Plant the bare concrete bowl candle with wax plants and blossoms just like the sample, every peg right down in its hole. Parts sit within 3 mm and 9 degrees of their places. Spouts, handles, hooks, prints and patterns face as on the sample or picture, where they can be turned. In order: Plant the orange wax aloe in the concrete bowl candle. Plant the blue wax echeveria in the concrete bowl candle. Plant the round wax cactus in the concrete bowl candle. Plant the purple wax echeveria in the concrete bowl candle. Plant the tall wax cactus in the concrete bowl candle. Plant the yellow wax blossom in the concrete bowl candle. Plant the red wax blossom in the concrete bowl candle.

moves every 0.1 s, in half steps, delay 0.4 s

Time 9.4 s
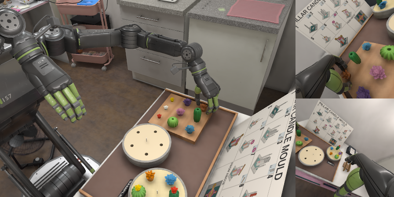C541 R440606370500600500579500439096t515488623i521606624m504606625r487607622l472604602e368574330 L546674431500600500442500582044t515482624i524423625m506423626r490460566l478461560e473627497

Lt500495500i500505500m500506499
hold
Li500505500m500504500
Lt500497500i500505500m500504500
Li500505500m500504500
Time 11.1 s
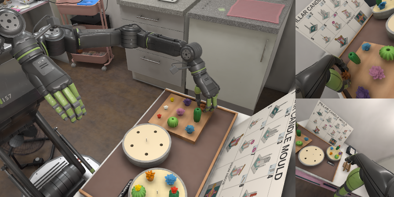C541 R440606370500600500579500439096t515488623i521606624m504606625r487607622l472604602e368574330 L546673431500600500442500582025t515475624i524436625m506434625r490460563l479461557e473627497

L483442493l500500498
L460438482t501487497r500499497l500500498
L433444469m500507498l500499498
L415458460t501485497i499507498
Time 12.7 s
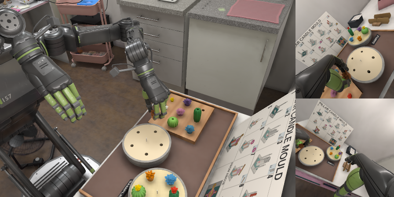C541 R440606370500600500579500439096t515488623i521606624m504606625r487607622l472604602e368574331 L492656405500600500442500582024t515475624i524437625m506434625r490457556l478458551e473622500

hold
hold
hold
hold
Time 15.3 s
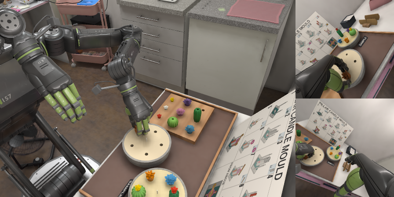C541 R440606370500600500579500439096t515488623i521606624m504606625r487607622l472604602e368574331 L482665399500600500443500582031t515478624i524434625m507431625r490457556l478458551e474626495

L587484508499510498500t500499500r500500504l500500502
L595496510500508500500r500500502l500500502
L594502509500508500500r500500502
L591512508499510498500r500500502e504500482
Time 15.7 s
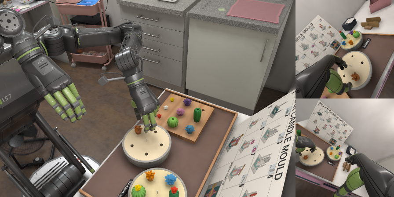C541 R440606370500600500579500439096t515488623i521606624m504606625r487607622l472604602e368574331 L494658400500600500449500586049t515485624i524422625m507422625r490459562l479461556e474623496

L588520509499510498500r500500502l500500502
L579526510499508498500r500501501
L566534507499508498500r500501501l501500501
L545530504499508498500
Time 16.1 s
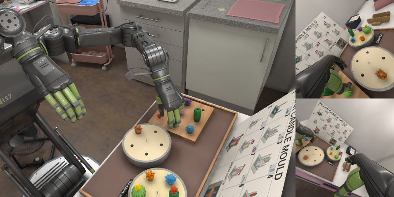C541 R440606370500600499579500439096t515488623i521606624m504606625r487607622l472604602e368574331 L513659402499600500454499589048t515484624i524422625m507421625r490459565l478461558e475623493

L521522503
L505510502501502497500
L498502501
hold
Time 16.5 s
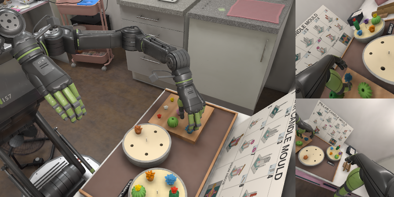C541 R440606370500600500579500439096t515488623i521606624m504606625r487607622l472604602e368574331 L528666404499600500460500591048t515484624i524422625m507421625r490460566l479461559e476626487

hold
L497508499
L497520499
L497524499
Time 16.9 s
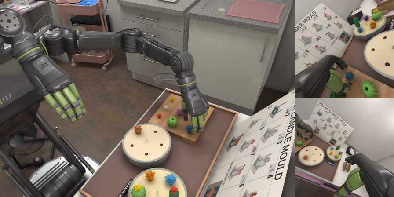C541 R440606370500600500579500439096t515488623i521606624m504606625r487607622l472604602e368574331 L529668404500600500461500592048t515484624i524422625m507421625r490460566l479461559e476626486

L497518499
L497512499
L497506499
hold
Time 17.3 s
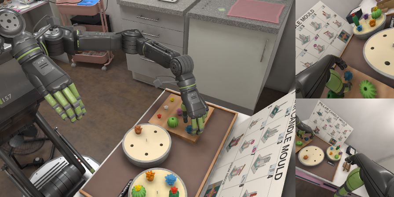C541 R440606370500600500579500439096t515488623i521606624m504606625r487607622l472604602e368574331 L529672404500600500460500592048t515484624i524422625m507421625r490460566l479461559e476628486

hold
hold
Lt500495500i500505500m500505500
hold
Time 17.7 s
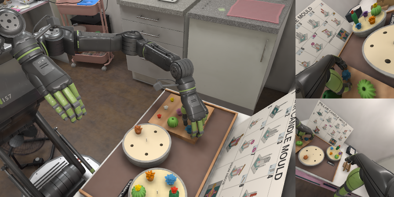C541 R440606370500600500579500439096t515488623i521606624m504606625r487607622l472604602e368574331 L529674404500600500460500592048t515484624i524422625m507421625r490460566l479461559e476629486

Li500505500m500505500
Lt500496500i500505500m500505500
Li500505500m500505500
Lt500496500i500505500m500505500
Lt500499500i500505500m500505500
Li500501500m500501500
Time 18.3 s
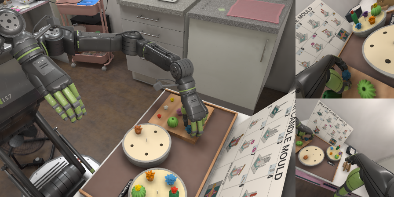C541 R440606370500600500579500439096t515488623i521606624m504606625r487607622l472604602e368574331 L529674403500600500460500592038t515480624i524427625m507427625r490460566l479461559e476629486

Lt501492499i500503499m500502499r500500499l500500499
Lt501484497i499505499m499504498r500500497l500500497
Lt502481496i499507498m499507497
Lt501484496i499508498r500500497l501500497
L497494499t501483495i499510497m500509497r500500497l501499498
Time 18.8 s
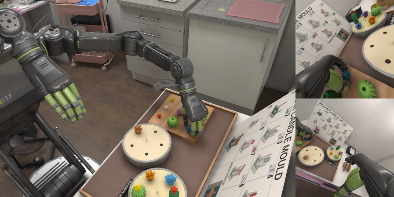C541 R440606370500600500579500439096t515488623i521606624m504606625r487607622l472604602e368574331 L529674403500600500460500592032t515479624i524432626m507431625r490460566l479461559e476629486

L497486499t501483496r500500497l501499498
L497476499t501488497i499507498m500507498r500500497l500500498
L496468502i499506499r500500497l500500498
L484464499l500500498
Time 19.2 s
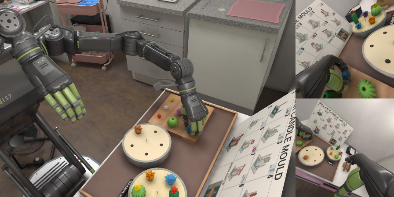C541 R440606370500600500579500439096t515488623i521606624m504606625r487607622l472604602e368574331 L529674403500600500460500592029t515476624i524432625m506432625r490460561l479460555e476629486

L462458495r500499498l500499498
L435456490
L411460489t501486497i499507498r500499499e496484531
L400466488t502485497i499508498m500507498r499499499l500499499e497480529
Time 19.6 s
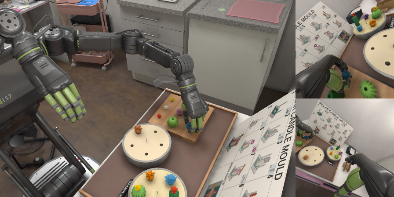C541 R440606370500600500579500439096t515488623i521606624m504606625r487607622l472604602e368574331 L528668403500600500460500592030t515477624i524432625m506432625r490460559l479460553e476627487

L402470487t502483496i499509498m500508498e497486520
L418480488t502482496r500499499
L442488491m500509497r500499499
L466496495r500498499
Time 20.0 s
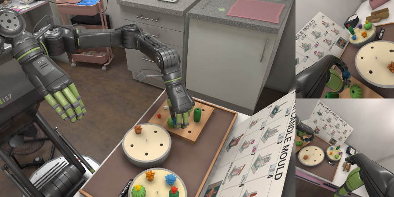C541 R440606370500600500579500439096t515488623i521606624m504606625r487607622l472604602e368574331 L511660401501600500460500592030t515477624i524433625m506432625r490459557l478459551e475623493

Lt501485497i499508498m500508498
Lt501488497i499506498m499506498
hold
hold
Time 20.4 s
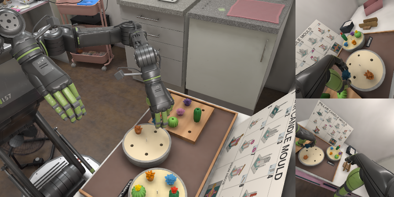C541 R440606370500600500579500439096t515488623i521606624m504606625r487607622l472604602e368574331 L498657399501600500460500592029t515477624i524433626m507432625r490458556l478458551e475622495

L495512498m500506498
L495524498
L496526500
L497520499
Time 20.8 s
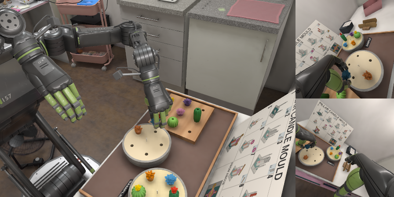C541 R440606370500600500579500439096t515488623i521606624m504606625r487607622l472604602e368574331 L498657399500600500460500592030t515477624i524433625m506432625r490457556l478458551e475622495

L497514499
L497512499
L497512499
L497514499
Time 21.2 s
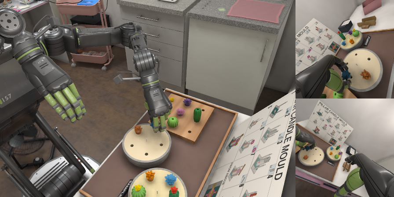C541 R440606370500600500579500439096t515488623i521606624m504606625r487607622l472604602e368574331 L498663399500600500460500592030t515477624i524433625m506432625r490457556l478458551e474624495

L497520499t502485497i499506499m500506498
L497524499t502483497i499507499m500507498
Lt502481496i499508499
Lm500507498
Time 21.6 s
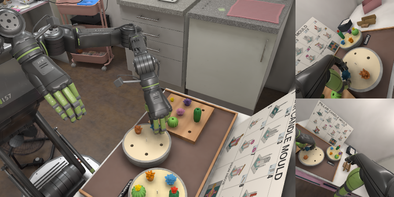C541 R439606370500600499579500439096t515488623i521606624m504606625r487607622l472604602e368574331 L498665399500600500460501592030t515478624i524433625m506433625r490457556l478458551e474626495

L498512501i499507498
hold
hold
L497514499
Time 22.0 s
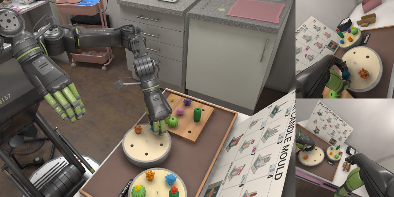C541 R440606370500600500579500439096t515488623i521606624m504606625r487607622l472604602e369574331 L498667399501600499460501592029t515478624i524434625m506433625r490457556l478458551e474626495

L497516499
L497516499
L498516501
hold
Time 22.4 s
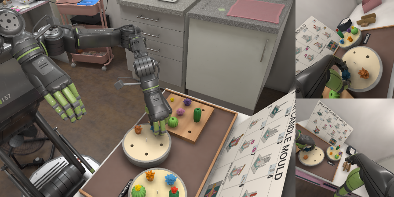C541 R440606370500600500579500439096t515488623i521606624m504606625r487607622l472604602e369574331 L498667399501600499460501592029t515478624i524434625m507433625r490457556l478458551e474626495

hold
L498508501t501490498i499504499m500503499
L498502501t500499500i500501500m500501500
L497498499t500502500i500498500m500498500
L498494501t500504500i500496500m500496500
L497478504t500509500i500487500m500488500r500501502l500501501
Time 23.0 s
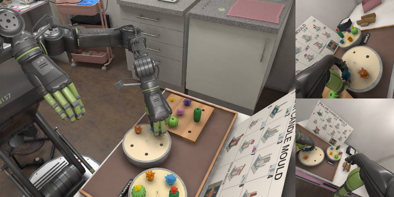C541 R440606370500600500579500439096t515488623i521606624m504606625r487607622l472604602e369574331 L498667399500600500460501592030t515478624i524433625m507433625r490457556l478458551e474627495

L503462505t500511500i500487500m500487500r500503503l501503503
L521464519t500506500m500491500r500501505l501502505
L541476537t500501500r500501503
L557498552r500500502l500500502
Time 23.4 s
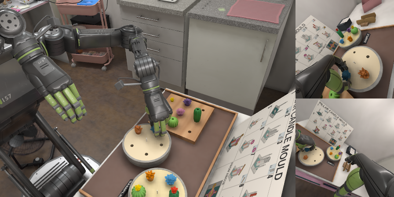C541 R440606370500600500579500439096t515488623i521606624m504606625r487607622l472604602e369574331 L498666399500600500460500592040t515483624i524428625m507428625r490457556l478458551e474626496

L561516554r500500503l500500502
L546520542r500499504e494498519
L526514525l500500502
L510504511r500500502l500500502
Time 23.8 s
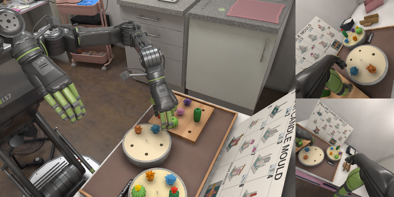C541 R440606370500600500579500439096t515488623i521606624m504606625r487607622l472604602e368574331 L506661406500600500460500592055t515488624i524419625m507419625r490459561l479461556e473624500

L501500502
Lr500501501l501500502
hold
L498500501r500501501
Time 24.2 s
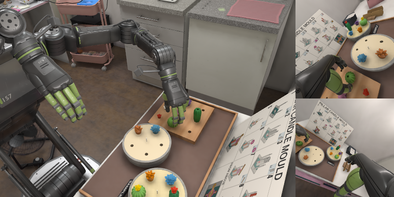C541 R440606370500600500579500439096t515488623i521606624m504606625r487607622l472604602e368574330 L514665413500600500461500592054t515488624i524419625m507419625r490458565l478461558e472624503

L498512501
L498524501
L497530499
L497526499
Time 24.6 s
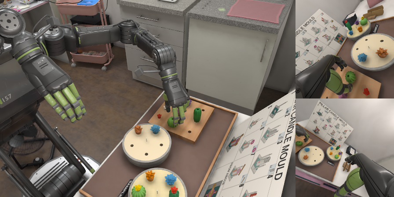C541 R440606370500600500579500439096t515488623i521606624m504606625r487607622l472604602e368574331 L514665413500600500460500592054t515488624i524419625m507419625r490459566l479461560e472624503

L497516499
L497510499
hold
hold
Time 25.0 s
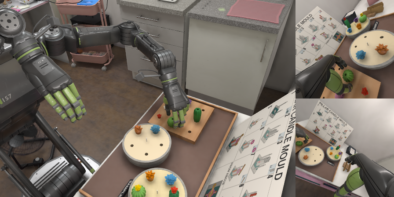C541 R440606370500600500579500439096t515488623i521606624m504606625r487607622l472604602e368574331 L514671413500600500460500592054t515488624i524419625m507419625r490460566l479461560e472626503

hold
Lt500495500i500505500m500504500
hold
Lt500495500i500505500m500504500
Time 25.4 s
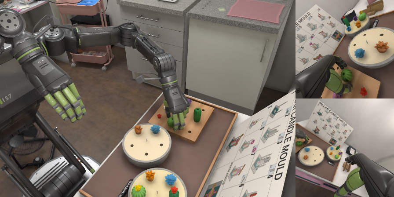C541 R440606370500600500579500439096t515488623i521606624m504606625r487607622l472604602e368574331 L514673413500600500460500592054t515488624i524419625m507419625r490460566l479461560e471627503

Lt500496500i500505500m500504500
Lt500496500i500505500m500504500
Lt500496500i500504500m500504500
Lt500496500i500504500m500504500
Lt500501500i500499500m500504500
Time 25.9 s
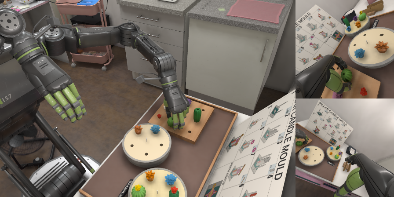C541 R440606370500600500579500439096t515488623i521606624m504606625r487607622l472604602e368574331 L514673413500600500460500592043t515483624i524425625m507424625r490460566l479461560e471627503

Lt501497499i500501500m500501500
Lt501489498i499504499m499503499r500500498l500500498
Lt501481496i499508498m499506498r500500497l500500497
Lt501486498i499507499m500506499
L498494501t501486497i499508499m500507498r500500497l501500497
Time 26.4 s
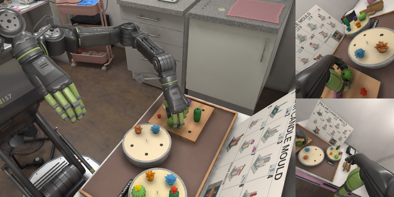C541 R440606370500600500579500439096t515488623i521606624m504606625r487607622l472604602e368574331 L514673413500600500460500592039t515481624i524428625m507428625r490460566l479461560e471627503

L498486501r500500497
L497476499t501486497r500500497l501499498
L496468500t501485497r500500497l500500498
L492458497l500500498
